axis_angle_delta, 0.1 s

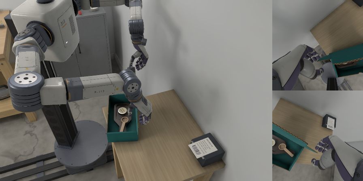R 530 -328 256, -37 -2 -93, 91 19 -37, 33, tips 15 22 124, 21 71 125, 4 71 125, -12 71 122, -27 73 109. L 463 10 254, -45 -32 -83, -74 -38 55, 33, tips 15 -23 124, 21 -71 125, 4 -71 125, -12 -71 122, -28 -74 109. Base. Camera 638 -912 989, -13 70 -70, 98 18 0

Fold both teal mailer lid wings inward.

right position: 0.7 0.3 -0.3; rotation: 0.28 0.94 -0.22 6.9; gripper: 3.4; thumb: 0.0 0.0 0.0; index: 0.0 0.0 0.0; middle: 0.0 0.0 0.0; ring: 0.0 0.0 -0.1; little: 0.0 0.1 0.0
left position: 0.1 -0.2 -0.1; rotation: -0.14 -0.33 -0.93 10.2; gripper: 3.4; thumb: 0.0 0.1 0.0; index: 0.0 0.0 0.0; middle: 0.0 0.0 0.0; ring: 0.0 -0.1 0.0; little: 0.0 0.0 0.0
base: 0.0 0.0 0.0
